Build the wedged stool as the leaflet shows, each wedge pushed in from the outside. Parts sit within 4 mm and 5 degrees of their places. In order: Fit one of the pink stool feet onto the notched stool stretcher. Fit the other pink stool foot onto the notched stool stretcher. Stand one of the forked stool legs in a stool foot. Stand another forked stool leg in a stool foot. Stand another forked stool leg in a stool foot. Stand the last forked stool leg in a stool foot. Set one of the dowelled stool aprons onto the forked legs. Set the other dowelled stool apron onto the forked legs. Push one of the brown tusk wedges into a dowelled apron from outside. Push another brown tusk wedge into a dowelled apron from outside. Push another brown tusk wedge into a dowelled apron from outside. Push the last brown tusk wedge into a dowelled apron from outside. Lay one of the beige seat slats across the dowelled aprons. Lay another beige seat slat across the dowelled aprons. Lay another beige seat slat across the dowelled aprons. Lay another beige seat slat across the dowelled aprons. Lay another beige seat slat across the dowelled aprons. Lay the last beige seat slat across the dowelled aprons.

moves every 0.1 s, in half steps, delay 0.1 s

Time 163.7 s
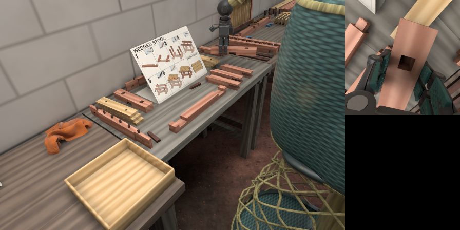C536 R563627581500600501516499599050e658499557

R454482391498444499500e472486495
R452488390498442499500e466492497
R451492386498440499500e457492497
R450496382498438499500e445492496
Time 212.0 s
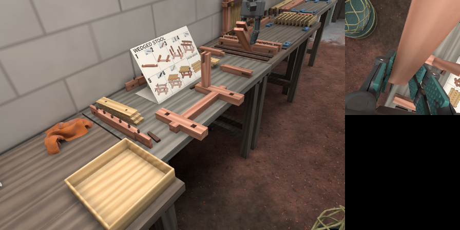C536 R574585495488598482418501557035e687478484

hold
hold
hold
hold
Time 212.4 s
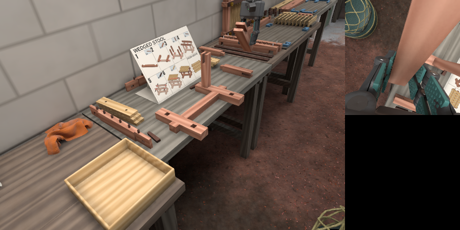C536 R574585495488598481418501557035e687478484

hold
R499502498498506501500
R497508495495516505500
R493522494491528510500
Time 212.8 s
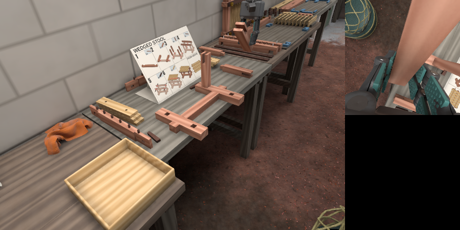C536 R574586495487597481420501560035e687478484

R489532495488540515500
R487540493484550521500
R486542492484556523500
R486546492487560526500
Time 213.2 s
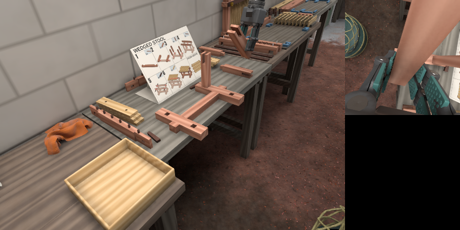C536 R571595494466592479447500585035e691480487

R484546492491560527500
R484548492492560529500
R484550492494562530500
R485550494499562529500
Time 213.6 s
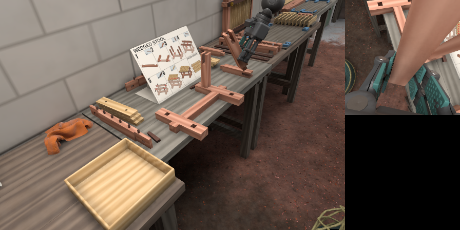C536 R567604493444582491484500599035e687478484

R487550495503560528500
R487550495507560529500
R488552497509562527500
R488550497512560524500e356516448
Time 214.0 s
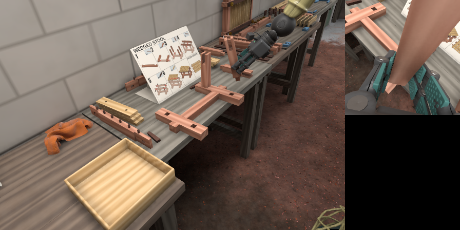C536 R564615492431568522530500595035e663475473

R491550496513554522500e363532456
R495548497512544518500e380542467
R497542497509532513500
R499532498507518506500
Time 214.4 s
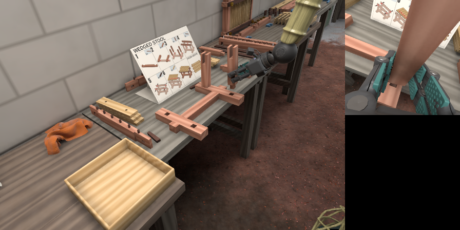C536 R562626492435556552562500578035e639483466

R501520498503508503500
R501508498
hold
hold
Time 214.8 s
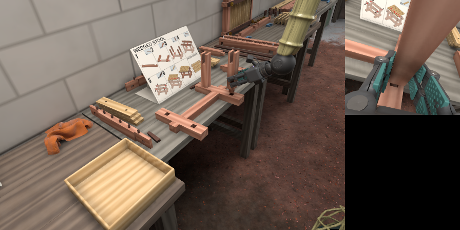C536 R562630491437553557567500574035e636486466

hold
R501502498
R501504496
R501508496
R501510498
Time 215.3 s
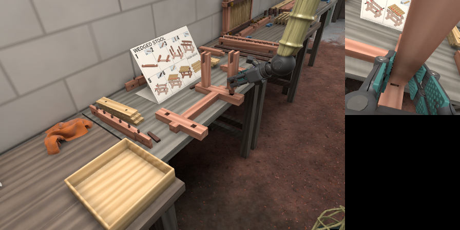C536 R562631491437553557567500574035e635486466

R500514500
R500514500
R501508498
R501502498
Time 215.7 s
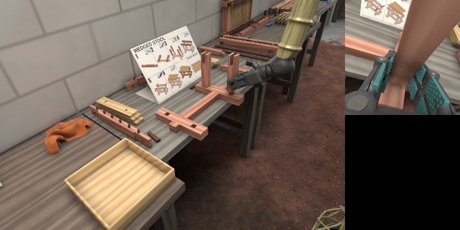C536 R562634491437553557567500574035e633489467

hold
hold
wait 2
R503498497
hold
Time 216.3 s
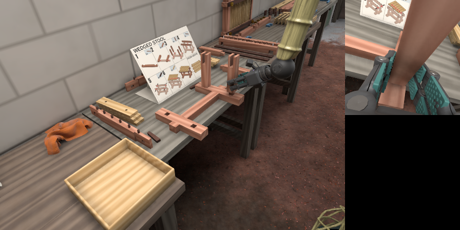C536 R562634491437553557567500574035e633489467

hold
hold
hold
R501510498
R501520498
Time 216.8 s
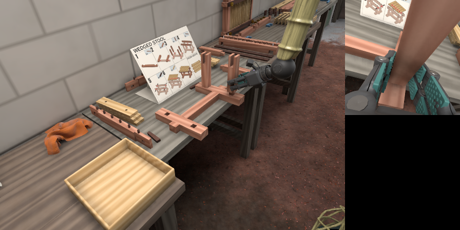C536 R562634491437553557567500574035e633490468

R501522498
R500516500
R501508498
hold
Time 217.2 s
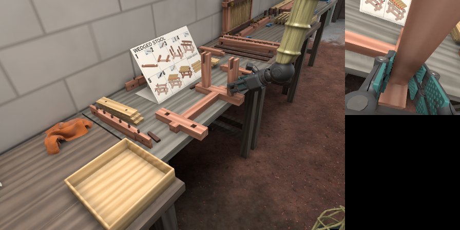C536 R563638491437553557567500574036e631493469

hold
R500500500498500499526
hold
R500500500500500500500
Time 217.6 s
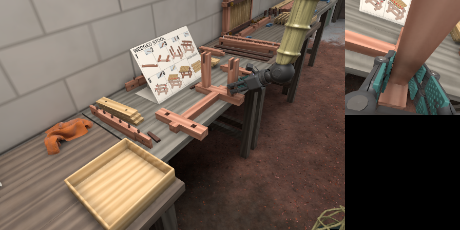C536 R563638491437553557567500574050e631493469

hold
hold
hold
hold
R505494495
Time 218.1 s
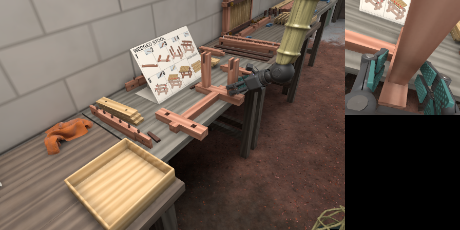C536 R563638491437553557567500574062e631493469

R511490488
R523482477
R533476469
R540470465
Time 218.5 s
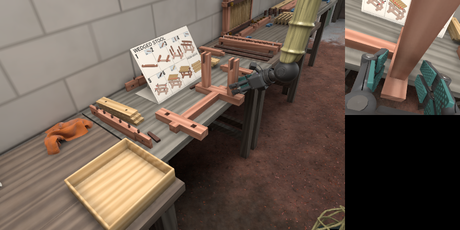C536 R569634485437553557567500574062e633489467

R543468468499500498500
R551470486492500490500
R556474515484500481500
R558480548476498473500e601440508
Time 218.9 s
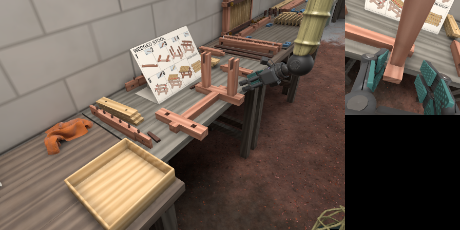C536 R580628485442563552566499575062e643478464

R559488575472496466500e600446503
R550496594468496463500
R538500601466496462500
R523502609469498461500
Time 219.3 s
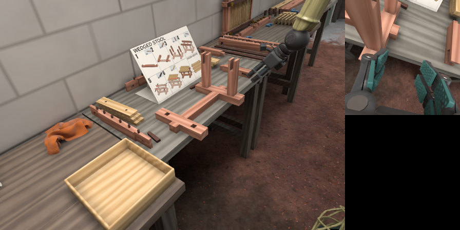C536 R589627505461586532563500577062e657469463

R514506619471498461500
R503512623472498464500
R494516620475498469500
R489518615478498472500
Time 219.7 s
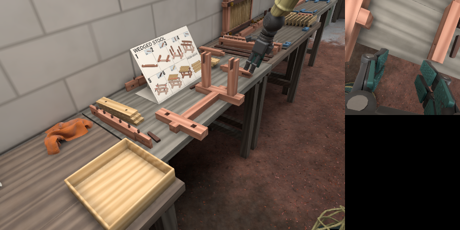C536 R590629528481597515562500579062e641477461

R487520606480498472500
R487516583485498478500
R490512555491498485500
R497504528
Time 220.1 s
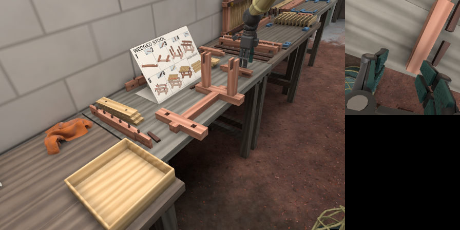C536 R587632547498600502560499580062e630493468

R499500510501500498500
hold
hold
hold
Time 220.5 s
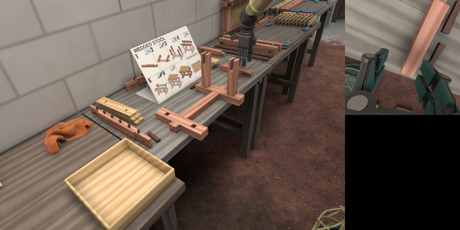C536 R587632548499600502560499580062e629494469

B502500499
B509500498
B518500496
B528500494
